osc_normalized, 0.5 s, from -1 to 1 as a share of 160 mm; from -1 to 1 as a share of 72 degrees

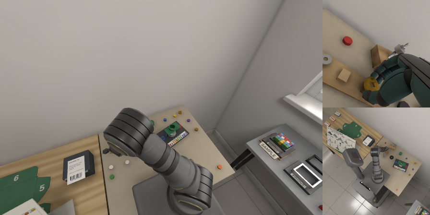R 429 165 32, 4 1 -100, 93 -37 3, 25, tips 13 21 104, 18 59 105, 3 58 106. Base. Camera 12 128 749, 62 -27 -74, -40 -92 0

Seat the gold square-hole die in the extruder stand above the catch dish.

[-0.043, -0.347, 0.342, -0.001, 0.000, -0.231, 0.75, -0.006, 0.003, -0.001, -0.005, -0.013, -0.001, 0.000, -0.014, -0.005, 0.000, 0.000, 0.000]
